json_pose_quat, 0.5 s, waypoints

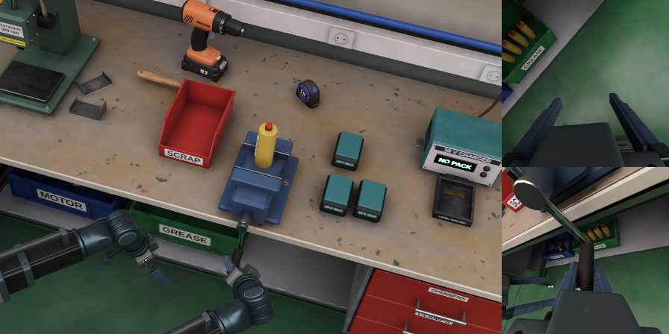R 814 46 760, 21 79 -58, 58 -58 -57, 24. L 666 171 674, 34 0 -94, 0 -100 0, 80. Camera 292 -705 2206, 38 53 -76, 87 -49 9
{"right": {"position": [0.814, 0.046, 0.760], "rotation": [0.397, -0.858, -0.230, -0.231], "gripper": 0.024}, "left": {"position": [0.666, 0.171, 0.674], "rotation": [0.000, 0.985, 0.000, 0.174], "gripper": 0.080}}

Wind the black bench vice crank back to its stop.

{"right": {"position": [0.814, 0.045, 0.760], "rotation": [0.397, -0.858, -0.230, -0.230], "gripper": 0.050}, "left": {"position": [0.666, 0.170, 0.673]}}
